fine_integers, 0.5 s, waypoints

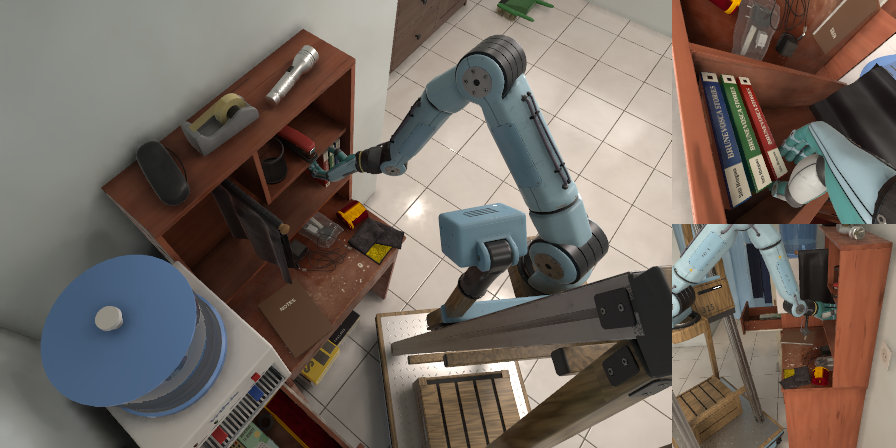R 629 468 334, 71 70 0, -55 55 -63, 34, tips 14 22 124, 21 71 125, 4 71 125, -12 71 122, -28 73 109. Camera -136 462 1357, 46 -2 -89, -8 -100 -2
62910,46757,33393,-10496,11716,743,3408,1431,2173,12429,2095,7086,12534,408,7076,12489,-1242,7116,12171,-2759,7333,10918

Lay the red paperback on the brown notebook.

60495,49266,33325,-10501,11724,744,3278,1559,2407,12430,2092,7068,12522,407,7003,12486,-1245,7110,12174,-2761,7351,10914
